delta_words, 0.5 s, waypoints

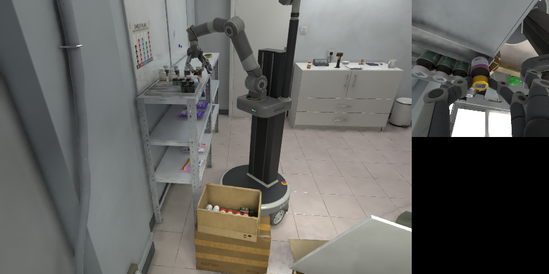R -74 380 1779, 8 85 -52, 97 5 22, 29, tips 0 -28 176, 30 95 176, 0 25 178, -30 95 176. Base. Camera 1577, -1 46 89, 100 3 0

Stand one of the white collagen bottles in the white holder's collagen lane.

R right 1 down 18 near 5 tipaway 8 tipright 1 close 15t500507498m500489496r500500500 B500500500
